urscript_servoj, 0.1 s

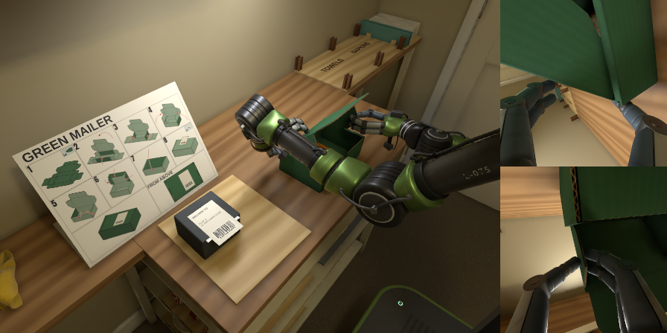R joints -27 -22 112 -83 -51 -8, 529 -119 129, 95 28 -11, -28 96 1, 5, tips 0 -13 144, 12 9 146, -12 10 146. L joints 0 28 73 24 -93 -109, 625 61 98, -15 -86 -48, 37 40 -84, 81, tips 0 50 145, 12 -49 147, -12 -48 146. Torso joints 662. Base. Camera 191 731 720, 49 -54 -68, -74 -67 1
servoj([-0.4626, -0.3759, 1.9494, -1.4538, -0.8833, -0.1412]) # right
rq_move(245) # right
set_thumb([0.000, -0.013, 0.144]) # right
set_index([0.012, 0.009, 0.146]) # right
set_middle([-0.012, 0.010, 0.146]) # right
servoj([0.0072, 0.4812, 1.2767, 0.4150, -1.6209, -1.8943]) # left
rq_move(90) # left
set_thumb([0.000, 0.050, 0.145]) # left
set_index([0.012, -0.049, 0.147]) # left
set_middle([-0.012, -0.048, 0.146]) # left
set_torso([0.662])
set_base([0.000, 0.000, 0.0000])

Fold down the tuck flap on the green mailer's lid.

servoj([-0.4648, -0.3899, 1.9598, -1.4575, -0.8756, -0.1367]) # right
rq_move(185) # right
set_thumb([0.000, -0.031, 0.145]) # right
set_index([0.012, 0.025, 0.146]) # right
set_middle([-0.012, 0.025, 0.147]) # right
servoj([0.0069, 0.4800, 1.2797, 0.4153, -1.6231, -1.8935]) # left
rq_move(89) # left
set_thumb([0.000, 0.051, 0.145]) # left
set_middle([-0.012, -0.049, 0.146]) # left
set_base([0.000, 0.000, 0.0002])
